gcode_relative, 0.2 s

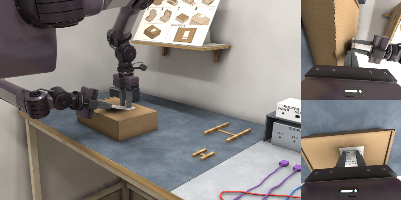R 522 29 892, 0 0 -100, -11 -99 0, 30. L 432 39 901, 94 -12 -31, 30 -4 95, 0. Base. Camera -328 -829 1239, 73 63 -26, 65 -76 2

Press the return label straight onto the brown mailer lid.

T2 G91 G1 X0.0 Y0.0 Z0.0 A0.0 B0.0 C0.0 S13.1
